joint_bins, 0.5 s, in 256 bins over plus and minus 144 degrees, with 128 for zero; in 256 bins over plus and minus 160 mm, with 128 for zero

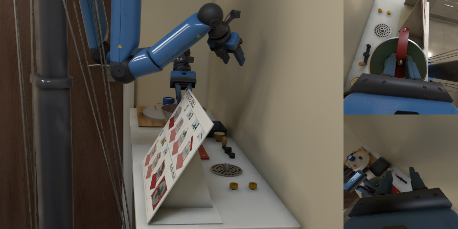R joints 44 -9 139 47 -102 133, 411 -314 363, 70 33 -64, 42 -91 0, 47. L joints -35 4 96 42 -89 106, 330 -144 187, -27 -63 -73, -92 39 0, 28. Torso joints 830. Base. Camera -466 -1429 537, 48 84 -26, 87 -49 4

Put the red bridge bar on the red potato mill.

128 128 128 128 128 128 127 128 128 128 128 128 128 132 128 128 128 128
